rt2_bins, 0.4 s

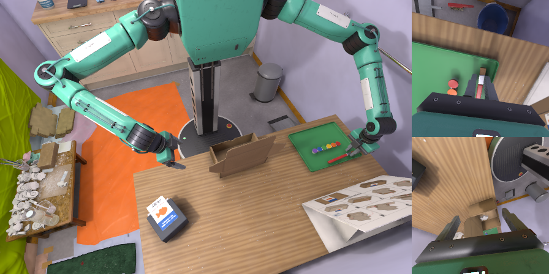R 476 -269 184, 0 49 -87, -99 14 8, 100. L 637 519 24, 1 1 -100, 100 4 1, 19. Base. Camera 874 -264 896, -52 14 -84, 30 95 -3

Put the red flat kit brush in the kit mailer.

0 128 128 128 128 128 128 23 132 127 127 127 128 128 212 128 128 128
